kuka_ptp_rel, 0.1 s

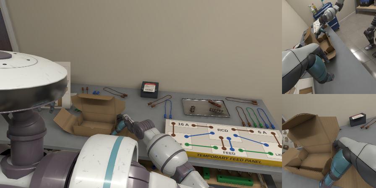R joints 50 40 -42 107 52 -38 60, 712 -25 887, 0 80 -60, 100 0 0, 119, tips 21 -14 150, 30 138 146, 7 136 153. L joints 90 61 -67 90 109 -77 -64, 698 344 984, 0 6 -100, -4 100 6, 25, tips 21 -27 153, 22 -90 155, 9 -54 92. Torso joints 482. Base. Camera -223 -279 1711, 85 9 -53, 12 -99 3

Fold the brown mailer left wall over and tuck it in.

R: GRIP(115.7)
L: PTP_REL {A1 -1.62, A2 -0.06, A3 1.09, A4 -1.84, A5 2.93, A6 0.58, A7 -2.87}
L: GRIP(24.9)
